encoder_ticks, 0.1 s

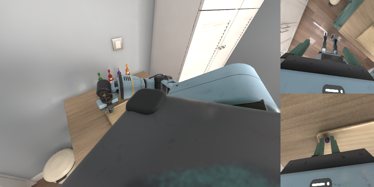R joints 62 54 -56 106 -121 91 69, 464 -323 904, 13 -6 -99, -41 -91 0, 21. L joints 125 32 -68 110 120 -113 87, 341 132 1274, 0 0 -100, 0 -100 0, 110. Torso joints 490. Base. Head -60 42. Camera 92 -73 1420, 37 -64 -67, -87 -50 0
2754,2661,1408,3259,675,3088,2827,21,3472,2417,1271,3294,3413,761,3038,110,490,0,0,2048,1364,2525

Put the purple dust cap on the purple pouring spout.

2754,2661,1409,3260,675,3088,2828,0,3472,2417,1271,3294,3413,762,3038,110,490,0,0,2048,1364,2525
